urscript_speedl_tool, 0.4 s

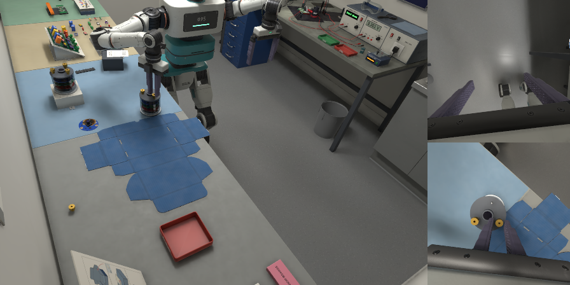R -182 822 1189, -1 100 0, 87 1 -49, 28. L 315 713 1399, 0 100 0, -86 0 -50, 128. Base. Camera 948, 8 68 73, 99 -11 0

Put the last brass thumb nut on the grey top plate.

speedl(in_tool([0.001, 0.000, -0.032, 0.00, 0.00, 0.00]), a=5) # right
rq_move(200) # right
speedl(in_tool([0.000, 0.000, 0.000, 0.00, 0.00, 0.00]), a=5) # left
rq_move(0) # left
set_base([0.000, 0.000, 0.000])
